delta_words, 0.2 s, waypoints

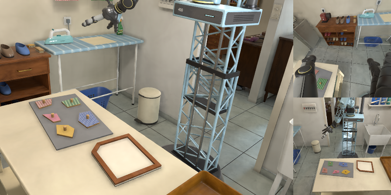R -263 288 1562, -67 61 43, 64 17 75, 152, tips 0 -93 176, 30 124 158, 0 90 178, -30 124 158. Camera 702, 3 43 90, 100 -7 0

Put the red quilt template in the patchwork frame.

R left 7 down 4 near 14 close 7t500509500i500501499m500491500r500501499
